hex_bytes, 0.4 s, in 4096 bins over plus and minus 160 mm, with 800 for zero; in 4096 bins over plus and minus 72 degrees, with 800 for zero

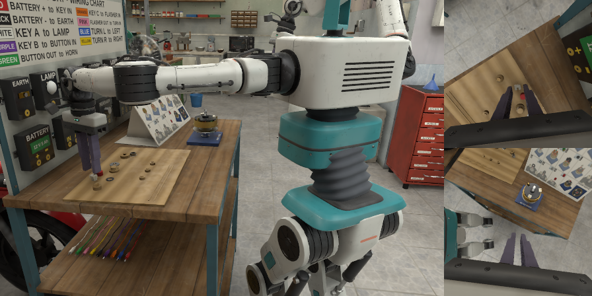R 185 174 1247, -29 96 -5, -19 0 98, 14. L -382 392 851, 0 100 0, -88 0 47, 30. Base. Camera 1264, 0 36 93, 100 -1 0

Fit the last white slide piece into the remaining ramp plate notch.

800800800800800800E4B8017FA81D7FB7FE7FEC36800800800
